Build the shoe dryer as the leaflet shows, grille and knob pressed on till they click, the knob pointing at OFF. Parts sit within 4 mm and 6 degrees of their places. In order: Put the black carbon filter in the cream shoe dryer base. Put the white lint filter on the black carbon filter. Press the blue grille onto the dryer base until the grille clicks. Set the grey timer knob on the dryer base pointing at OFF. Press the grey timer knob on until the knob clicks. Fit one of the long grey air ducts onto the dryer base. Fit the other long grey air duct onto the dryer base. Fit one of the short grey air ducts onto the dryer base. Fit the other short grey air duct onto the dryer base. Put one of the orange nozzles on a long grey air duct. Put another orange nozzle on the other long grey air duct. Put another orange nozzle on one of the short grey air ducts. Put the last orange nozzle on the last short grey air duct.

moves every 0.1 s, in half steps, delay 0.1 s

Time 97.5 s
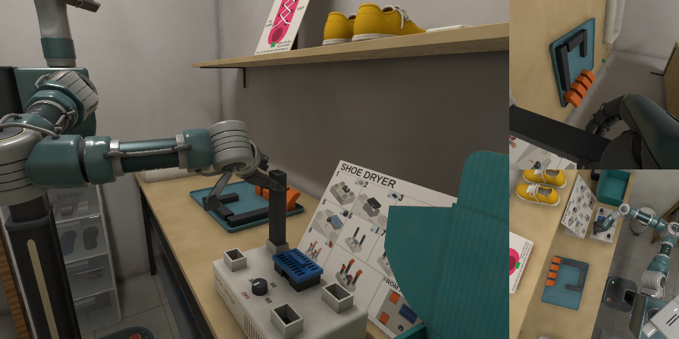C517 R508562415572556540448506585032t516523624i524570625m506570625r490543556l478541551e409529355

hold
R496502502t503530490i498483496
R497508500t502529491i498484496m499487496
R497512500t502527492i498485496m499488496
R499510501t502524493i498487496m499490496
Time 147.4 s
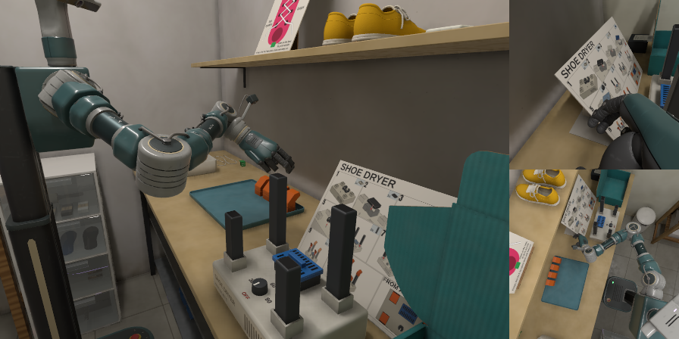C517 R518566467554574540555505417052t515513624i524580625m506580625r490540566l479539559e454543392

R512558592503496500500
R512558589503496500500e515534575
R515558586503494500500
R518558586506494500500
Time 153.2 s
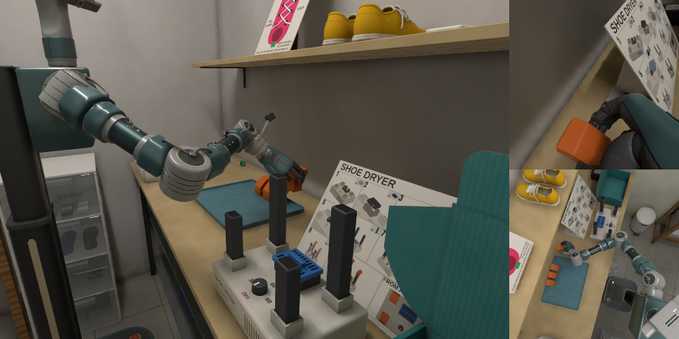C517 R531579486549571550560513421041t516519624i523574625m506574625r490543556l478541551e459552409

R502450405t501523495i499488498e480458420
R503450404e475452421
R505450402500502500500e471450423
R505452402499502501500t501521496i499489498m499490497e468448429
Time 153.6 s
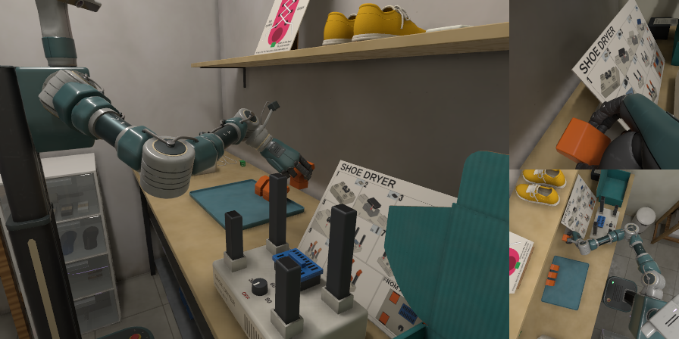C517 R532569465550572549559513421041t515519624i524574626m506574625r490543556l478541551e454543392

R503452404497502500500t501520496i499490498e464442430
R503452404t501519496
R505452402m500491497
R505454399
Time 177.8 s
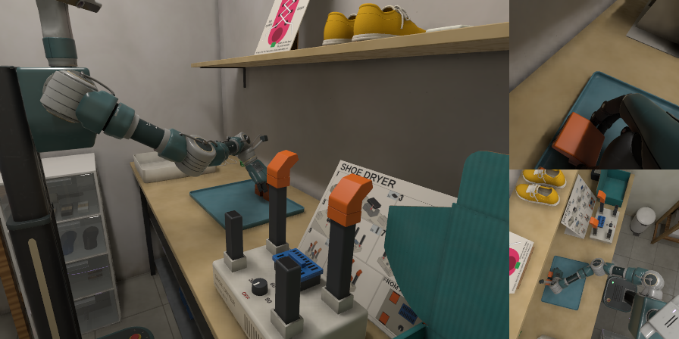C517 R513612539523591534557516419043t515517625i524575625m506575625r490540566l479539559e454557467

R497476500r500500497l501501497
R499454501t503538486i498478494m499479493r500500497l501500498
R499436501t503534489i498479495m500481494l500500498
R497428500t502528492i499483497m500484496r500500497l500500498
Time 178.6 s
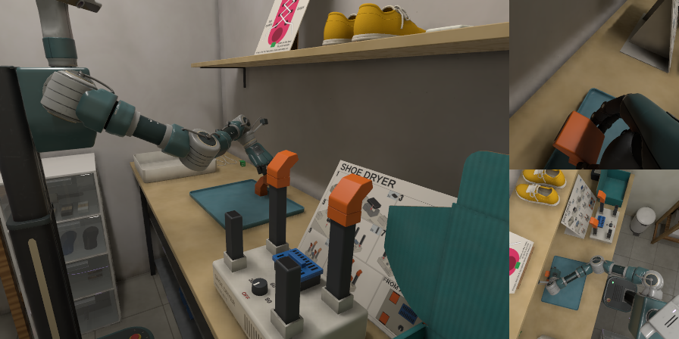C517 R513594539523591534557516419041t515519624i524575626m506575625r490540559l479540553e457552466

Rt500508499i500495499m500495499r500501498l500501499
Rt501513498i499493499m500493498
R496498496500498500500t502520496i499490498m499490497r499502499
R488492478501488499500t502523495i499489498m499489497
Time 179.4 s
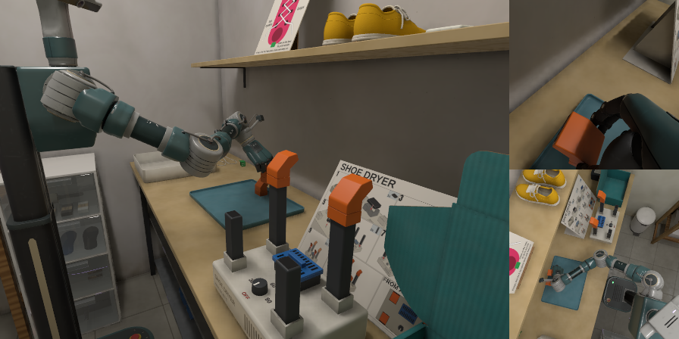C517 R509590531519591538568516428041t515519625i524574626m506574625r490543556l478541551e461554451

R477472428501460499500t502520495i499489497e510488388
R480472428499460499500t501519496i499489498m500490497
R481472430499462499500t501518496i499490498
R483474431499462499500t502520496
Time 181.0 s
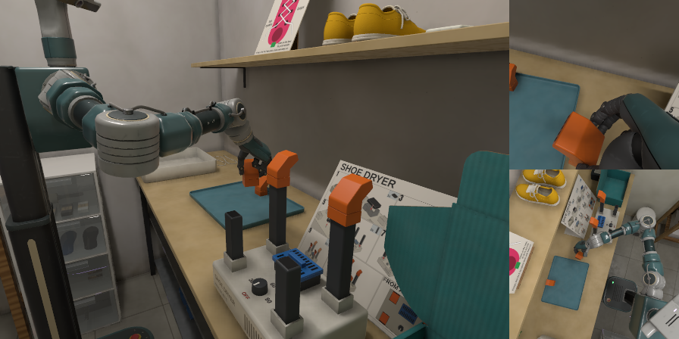C517 R494571470476592531593513533041t515518624i524574625m506574625r490543556l478542551e444525373

R481484438497462500500
R480484440499460501500
R479484438499460501500
R479484438497460500500
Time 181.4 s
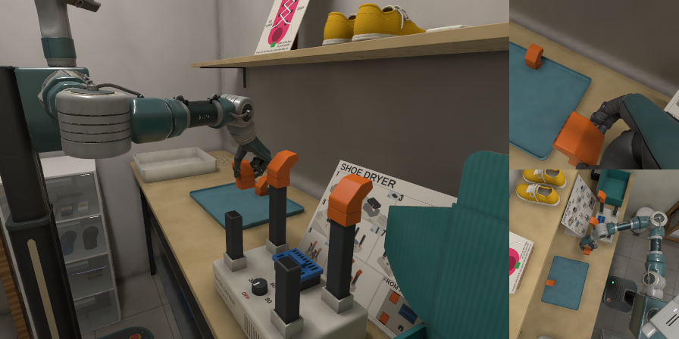C517 R491568456468592521580514558041t515518624i524574625m506574625r490543556l478542551e436516365

R477484440497460500500
R477484443497460500500
R477484443499460501500
R479484444499462501500
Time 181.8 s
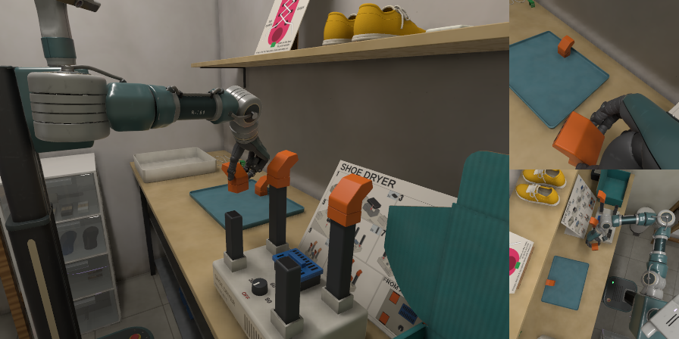C517 R487565442464593510560515578041t515518624i524574625m506574625r490543556l478542551e431510362

R480484445497462500500
R482484447499460499500
R483486448500460500500
R486486451499460501500
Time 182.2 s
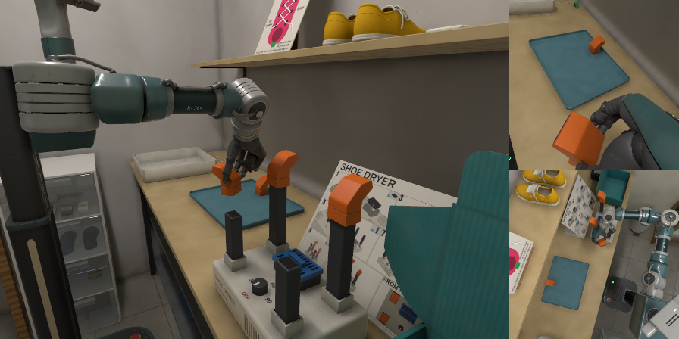C517 R483561429462593499535516592041t515518624i524574625m506574625r490543556l478542551e428507361

R488488455499462501500
R490488458499462501500
R493490458500462500500
R496492460500460500500
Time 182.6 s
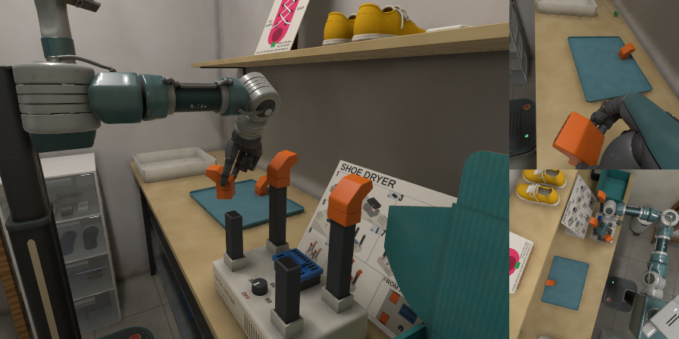C517 R481559418464592488507516598041t515518624i524574625m506574625r490543556l478542551e429508361

R499494463499460501500
R503496467497462503500
R506498470499462504500
R511500471500462503500
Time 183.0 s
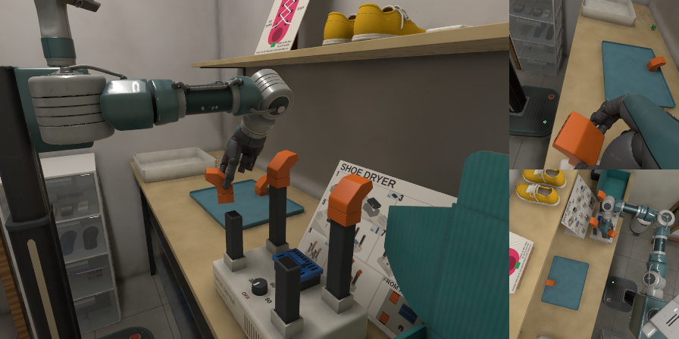C517 R482558410468592478479516596041t515518624i524574625m506574625r490543556l478542551e433512363

R512504476500464503500
R511512483499470504500
R508520488500480503500
R504514496499490501500
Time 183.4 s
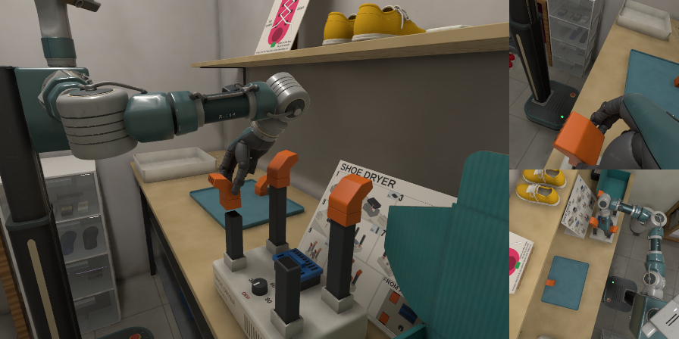C517 R485559404472591470454514588041t515518624i524574625m506574625r490543556l478542551e439518367

hold
R496498502
hold
hold
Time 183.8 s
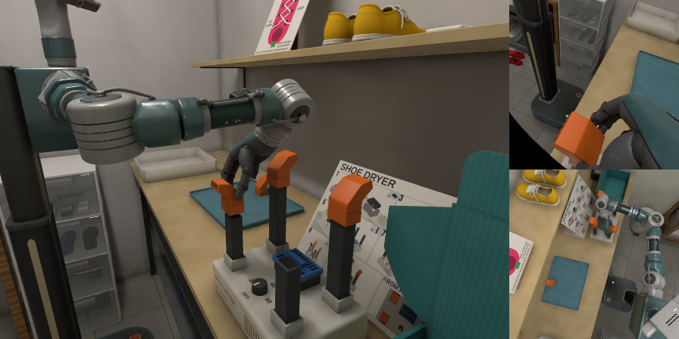C517 R486561403473591469450514585041t515518624i524574625m506574625r490543556l478542551e440519369

hold
R499504501503498500500
R500510503503496500500
R499512501501498501500
R499512501
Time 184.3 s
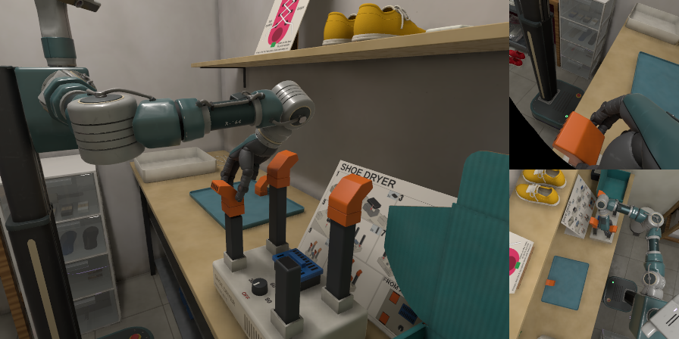C517 R486562403473591470449513585041t515518624i524574625m506574625r490543556l478542551e440520369

R496514502t500520496
R496516502
R496516502
R497514500
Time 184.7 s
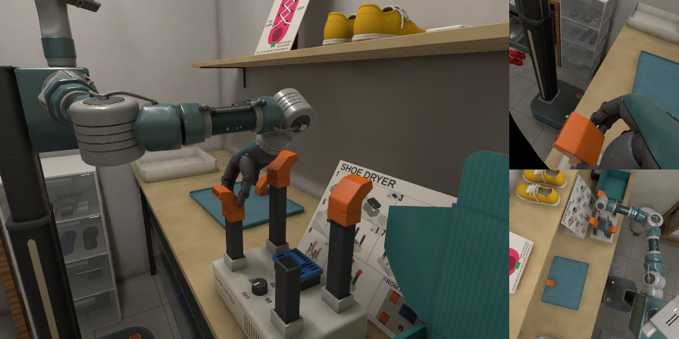C517 R486566403473591470449513585041t515518624i524574625m506574625r490543556l478542551e440520369

R497512500
R497510503
R497506503
R496502502
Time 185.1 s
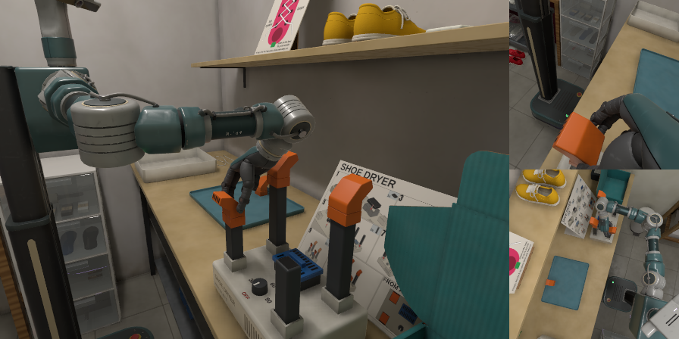C517 R486569403472591470449513585041t514519624i524574625m506574625r490543556l478542551e440521369

hold
R497502500
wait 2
Rt502515497i499492498m500492498
Rt500505500i500497500m500497500
Rt500499500i500501500m500501500
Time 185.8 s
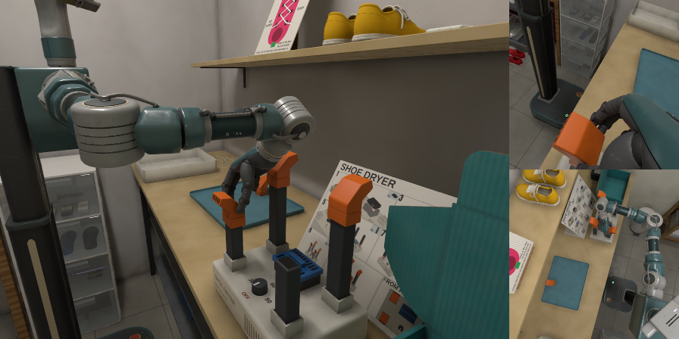C517 R486569403473591470449513585041t515518624i524574625m506574625r490543556l478542551e440521369

Ri500502500
Rt500499500i500502500m500502500
Rt500498500i500502500m500503500
Rt500495500i500505500m500506500r500499501l500499501
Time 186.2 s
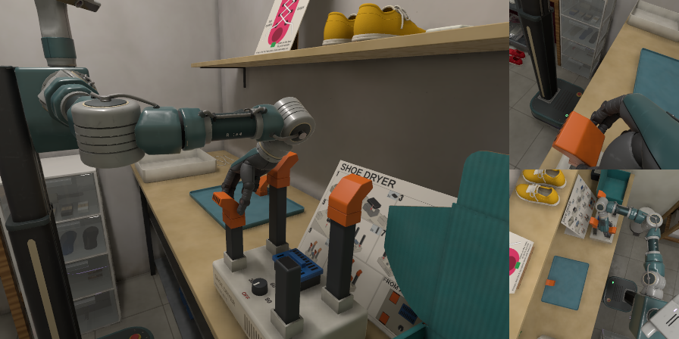C517 R486569403472591470449513585045t515516625i524576625m506576625r490543556l478542551e440521369

Rt500494500i500507500m500507500r500500503l501497503
Rm500505500r500498506l501497504
Rr500499503l500499504
R496494502r500497504l500500503
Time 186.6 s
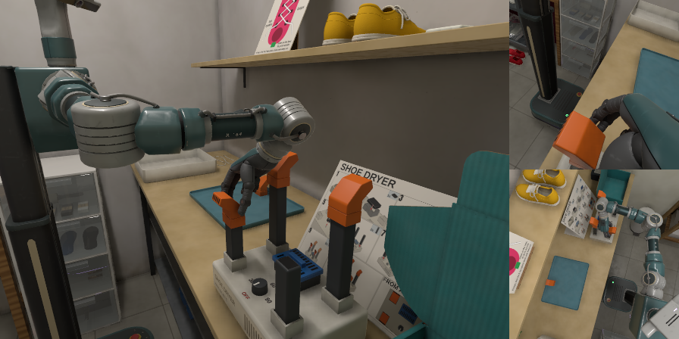C517 R486569403473591470449513585057t515511625i524582625m506583625r490542559l478540553e440521369

R496470502r500498504
R496448507501500499500l501500502
R492448534504500490500
R490462565507500484500r500501502l501500502
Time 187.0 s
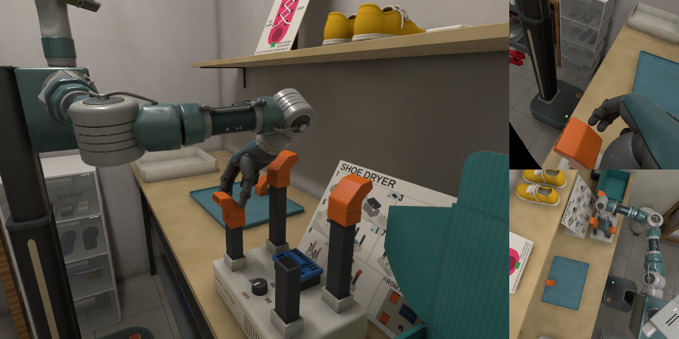C517 R486564404473591470449513585059t515510625i524583625m506583625r490539564l478540557e440520369

R491486591509502481500e501498501
R496508603514502480500l500500502e507506507
R498520606514500480500e514516514
R503524605514498483500e523522522
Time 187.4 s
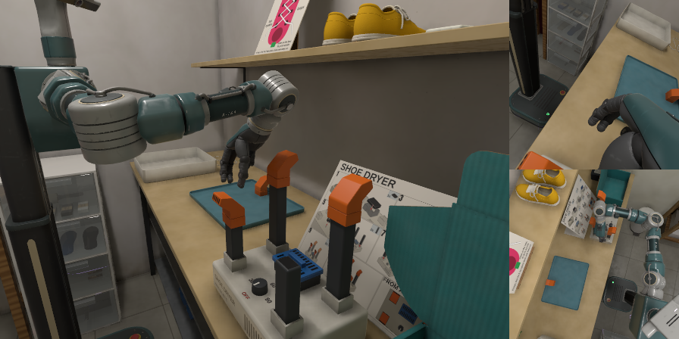C517 R486560421485596477451514586059t515510625i524583625m506583625r490540566l479540559e441520369

R507524606512498484500
R508526604511500486500
R508528604511500488500
R510528603511498488500
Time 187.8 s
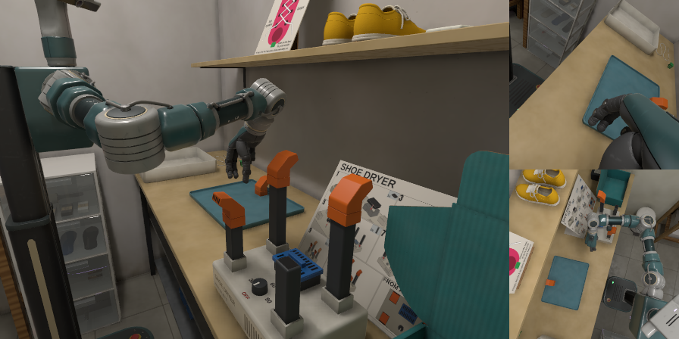C517 R488566444497599485452512587059t515510625i524583625m506583625r490540566l478540559e447526376

R511528604511498488500
R511528604510498490500
R510528603510498490500e533534561
R511528602510498490500e531528563
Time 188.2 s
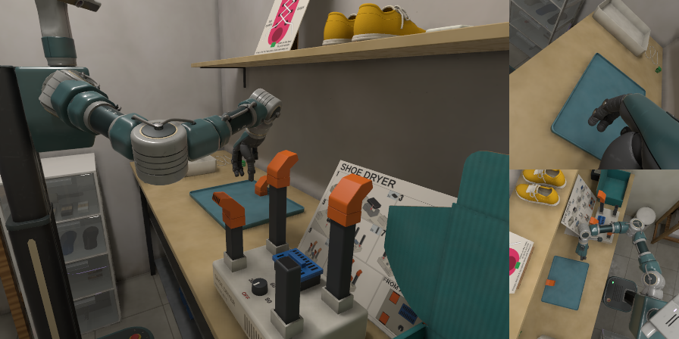C517 R491572467504600492451509587059t515510625i524583625m506583625r490540566l478540559e455535388

R511528602510498490500
R512528603510498490500
R512528603510498490500
R512530603508496491500
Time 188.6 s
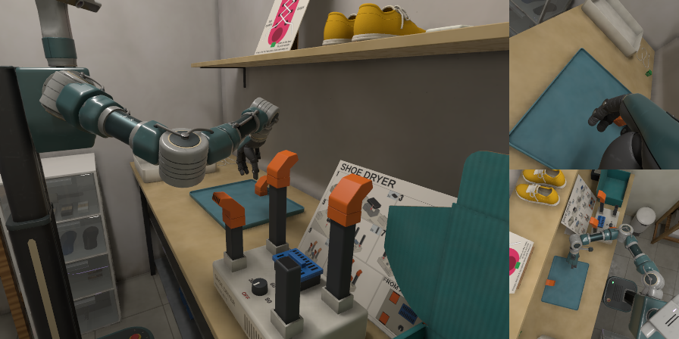C517 R494578489511599499450507587059t515510625i524583625m506583625r490540566l478540559e461541403

R512530600510496490500
R514530602510498490500
R512530600508500488500
R512530603510500487500
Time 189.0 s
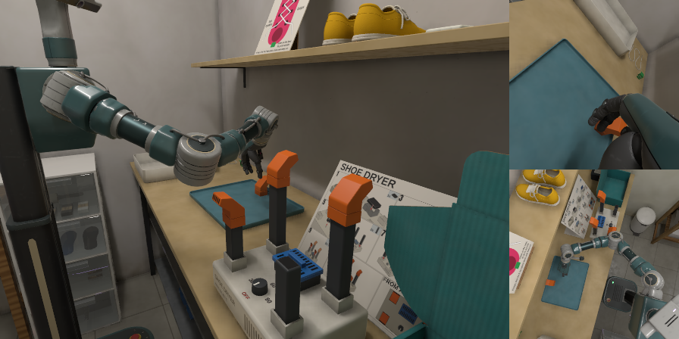C517 R498585512517598505449504586059t515510625i524583625m506583625r490540566l478540559e464547420

R511530602511498488500
R512530600510498490500e498506584
R512528600508500488500
R511526599510500487500
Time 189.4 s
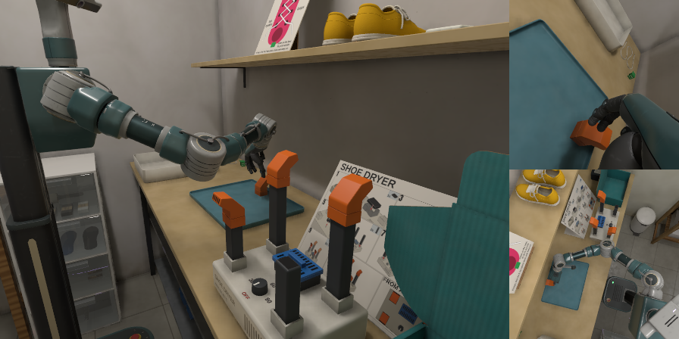C517 R501592534525596512448503585059t515510625i524583625m506583625r490540566l478540559e465550438

R509524583510500490500
R507518562507500493500
R502508532
R499500510
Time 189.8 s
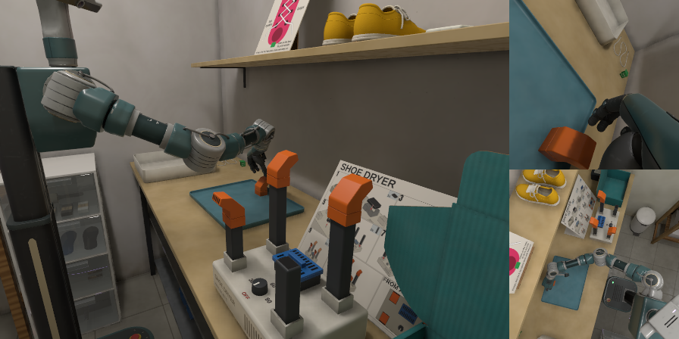C517 R504597552531594517448501585059t515510625i524583625m506583625r490540566l478540559e462550455

hold
hold
R497520500
R499542501501502499500
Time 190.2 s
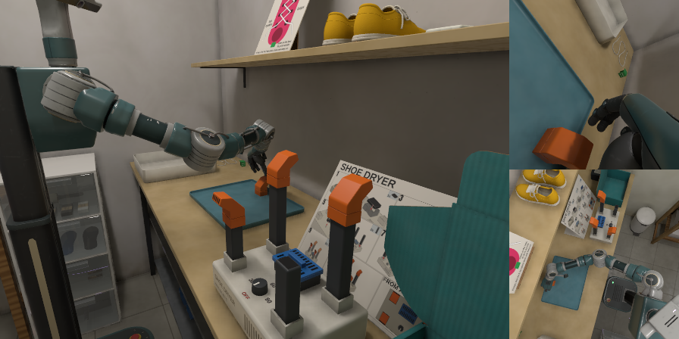C517 R504597554532593518448501586059t515510625i524583625m506583625r490540566l478540559e462550456

R497550503
R499544501
R497540500
R497530500
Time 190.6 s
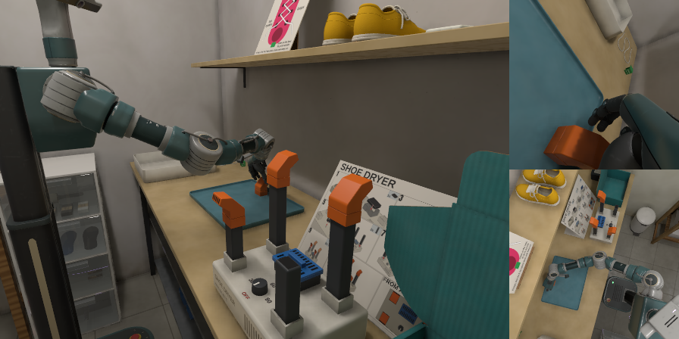C517 R505606554532593518449501586059t515510625i524583625m506583625r490540566l478540559e459553458

R496516499
hold
R497500500
hold
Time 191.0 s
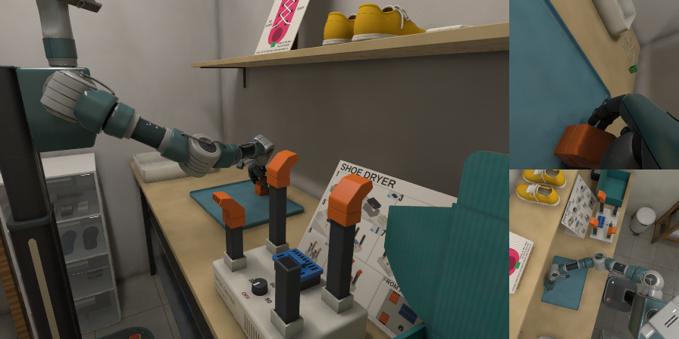C517 R504611554532593519449501586059t515510625i524583625m506583625r490540566l478540559e458555459

hold
Rt500502500i500497500m500497500
Rt500508500i500492500m500492500
Rt500511500i500490500m500489500
Rt501510499i499496500m500495499r500500499l501500499
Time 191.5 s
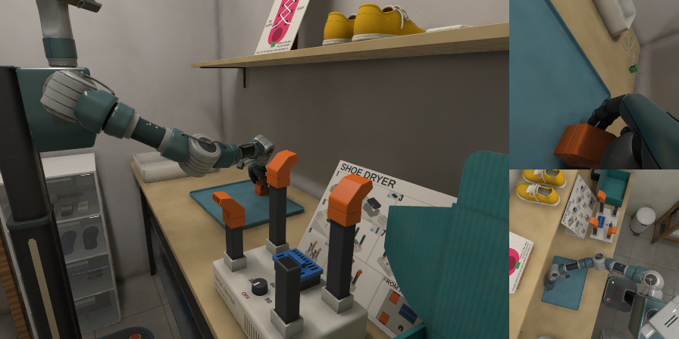C517 R505611554532593518449501586053t515512625i524580625m506580625r490540566l478540559e458555459

Rt500500499i500498500m500499500r501500500l501500500
Rt501510498i499494499m500494498r500500499
Rt502525494i499485497m500486496r500500497l500500498
Rt504540487i498479495m499480493
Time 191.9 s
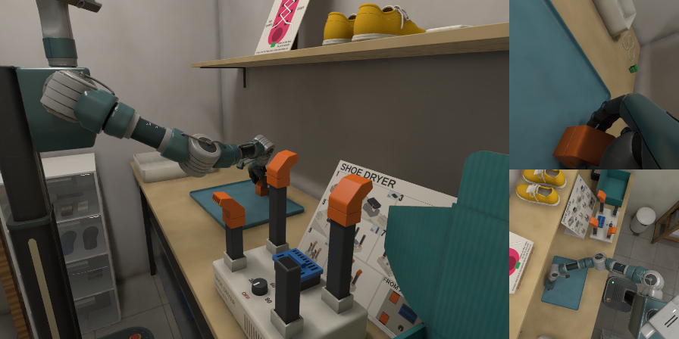C517 R505611554532593518449501586043t515517624i524575625m506575625r490540566l479539559e458555459

R497494500t504541485i498479494m499481493r500500497l501500497
R497478500t504541485i498478494m499479493r500500497l501501498
R497458500t503539486i498479494m500480493l501501498
R497438500t502533490i498482496m500483495r500500497l500500498
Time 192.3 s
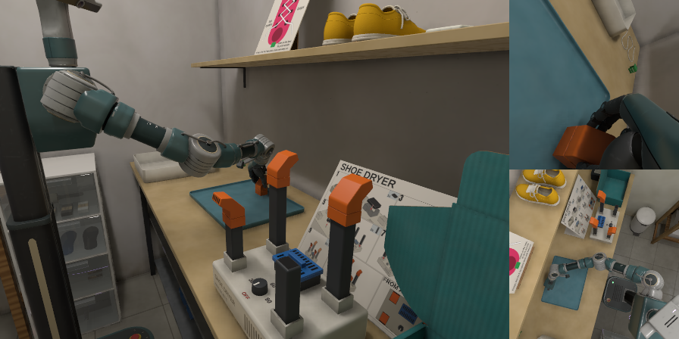C517 R505609554532593518449501586039t515520624i524573625m506573625r490540562l479540556e459554459

R497426500t501527493i498486497m499487496r500500497l500500498e521468490
R497432500t501519496i498490498m499490498l500500498
R497448500t501514497i499492498m499492498r500501497l500501498
R496472502t501511498i499494499m500494499l500501498
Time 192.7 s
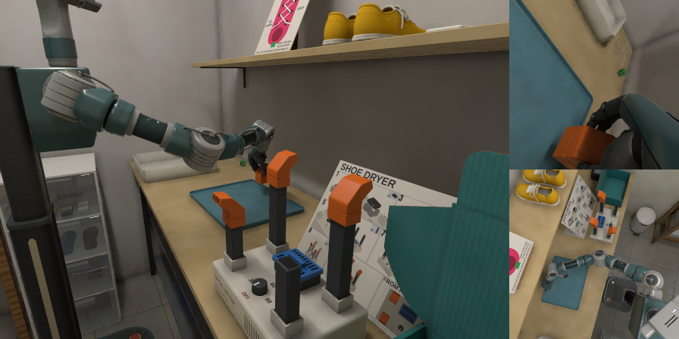C517 R505595554532593518449501586040t514519624i524573625m506574625r490540559l479540553e462549455

Rt501508499i500496499m500495499
R497498500t501512498i499494499m500494498r499501499
Rt502520496i499491498m499491497r499502500
R497496497t503530492i498486497m499486495
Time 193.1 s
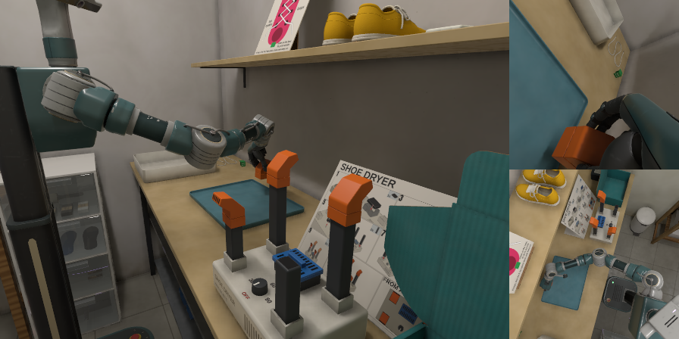C517 R505592554532593518449501586041t515517624i524573625m507573625r490541557l478541552e463548455

R492480479497510500500t503535490i498483496m499484495r500501500
R488462458496520499500t503535489
R486450437496530499500t503534490m500484495r500501499
R485446423494536500500t503531491i499484496m500485495
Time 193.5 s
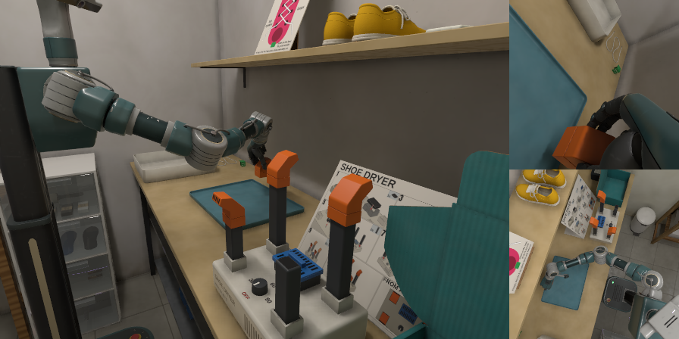C517 R504588549534593514455502589039t515519624i523573625m506573625r490543557l478541552e465548449

R485446414494538500500t502526493i499486497m500487496
R485450414496538499500t501521495i499489498m500489497l500501499
R486456410497538500500t501517497i499491499m499491498
R486458407496540502500t501514498i499493499m499493498
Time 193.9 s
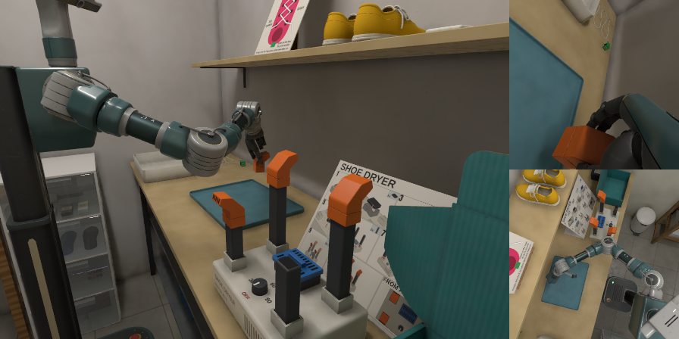C517 R501577531537593502481505598040t515519624i524573625m507573625r490543556l478542551e466545430

R486462404496540502500t501512498i499494499m499494498
R485464406499538501500t501511499i500495499m500495499
R485466406499538501500t501513498i500494499m500494499
R486468404497540503500t501519496i499491498m500491498
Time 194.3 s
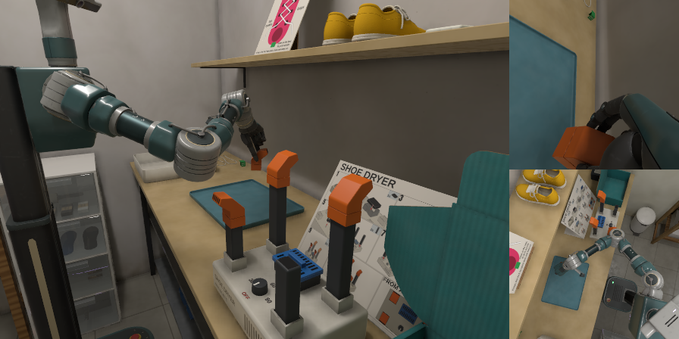C517 R499569509535593490510507599041t515517624i524573626m506573625r490543556l478542551e464542413

R485470406499540504500t501522495i499489498m500490497
R485470406500538503500i499490498
R485472406500538503500
R486472407499538504500t502520496e471462434
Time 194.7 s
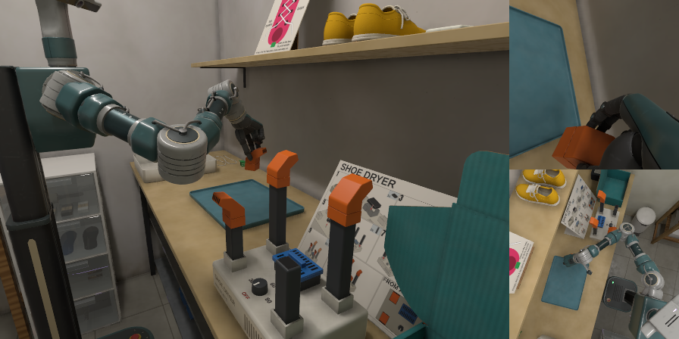C517 R496563488529594481538507592040t514518624i524573625m506573626r490543556l478542551e460537397

R486474410499538504500
R488474411497538503500t502519496
R486474413499538501500
R488474414500538503500i499491498
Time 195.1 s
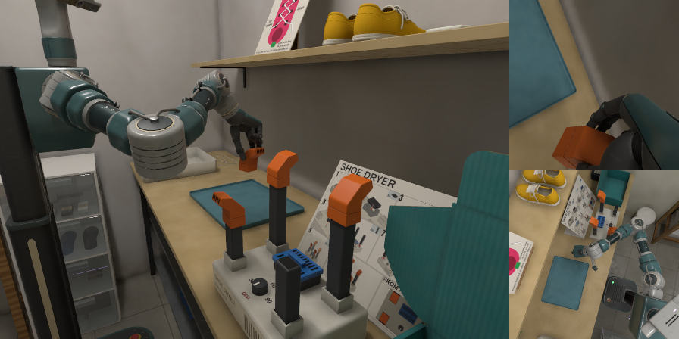C517 R494557468520594474563508578040t515518624i524573625m506573626r490543556l478542551e453530383

R488474414500540503500
R489476418497540503500
R491478420496538502500
R494478420499538501500t501521496i499490498
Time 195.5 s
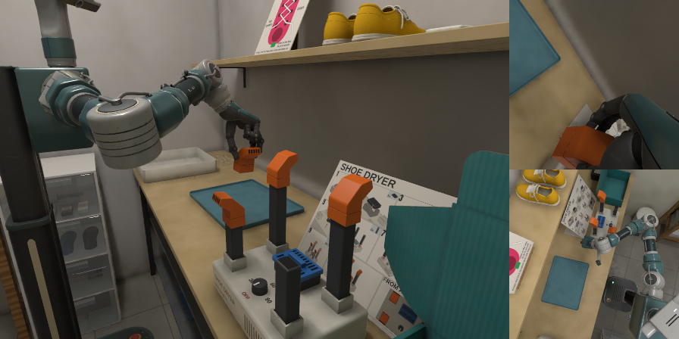C517 R491552449510595469582510556040t515518624i524573625m506573625r490543556l478542551e444521372

R494480420500538500500
R495482421499538499500
R498484424496538499500
R501484426497538500500t502519496
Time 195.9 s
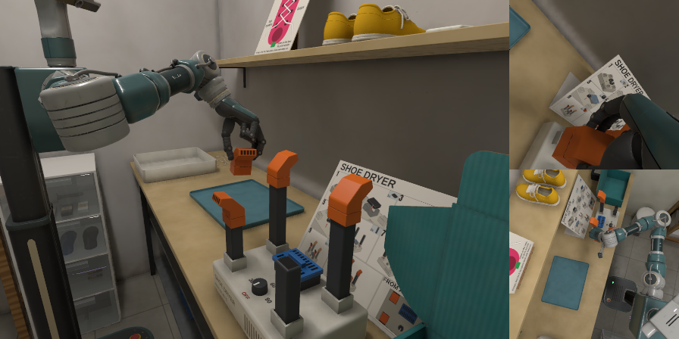C517 R490548431501594467595510530040t515518624i524573625m507573625r490543556l478542551e434512364

R504486426499538499500
R505490425497540497500
R505492425497538497500
R508494428498538496500
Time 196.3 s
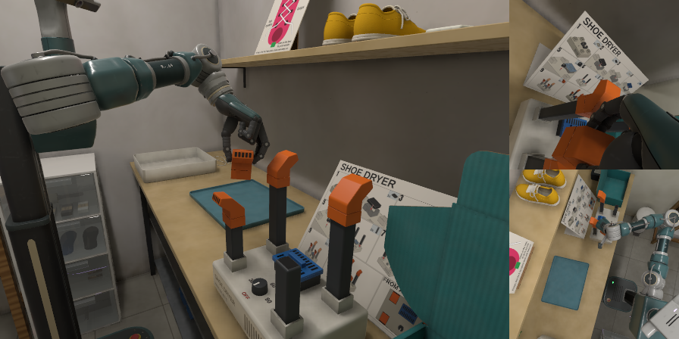C517 R491546414492594467600509502040t515518624i524573625m507573625r490543556l478542551e426506360

R510498429497538494500
R512500429496538496500
R515502429496538496500
R518506429497538497500
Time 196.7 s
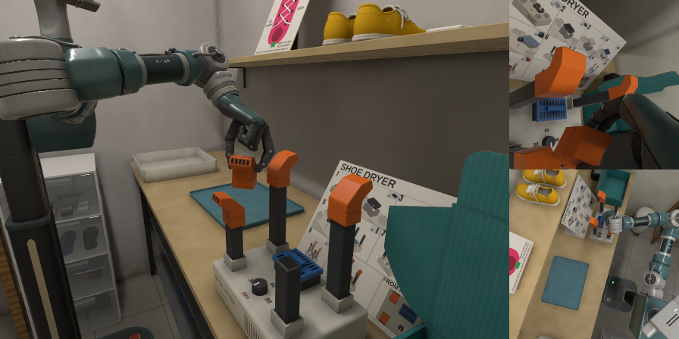C517 R494545398485594469596506473040t515518624i524573625m507573625r490543556l478542551e421501358

R521508429497538497500
R522510430496538496500
R524514431496538496500
R527518431496538496500
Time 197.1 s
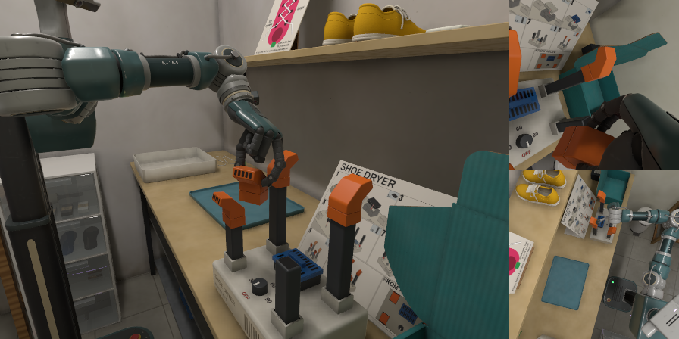C517 R498547383478594472585504447040t515518624i524573625m507573625r490543556l478542551e421501358

R528522430496538499500
R528524430494538500500
R531526433494538500500
R531530436496536502500
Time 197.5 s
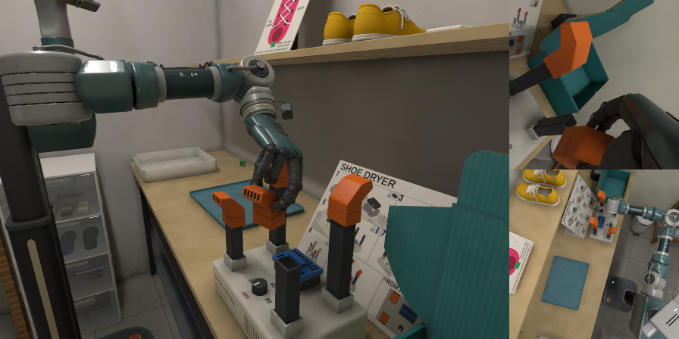C517 R505552368472593476566501425040t515518624i524573625m507573625r490543556l478542551e427505360

R524534448496530502500
R515534464496520502500
R504522484496510502500
hold
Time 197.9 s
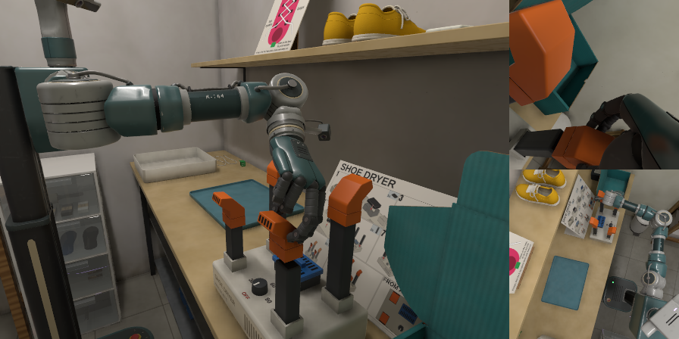C517 R511560356466592481548500412040t515518624i524573625m507573625r490543556l478542551e434513364

hold
hold
R501498501503498497500
R501498501504496496500
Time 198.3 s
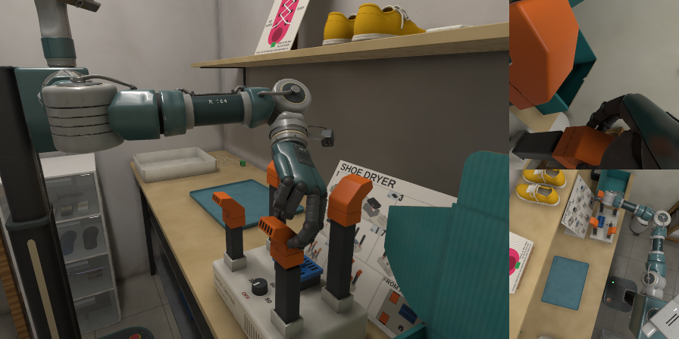C517 R510560356465592480546499411040t515518624i524573625m507573625r490543556l478542551e435514364

R499500501
R497504503
R499508501
R497512500
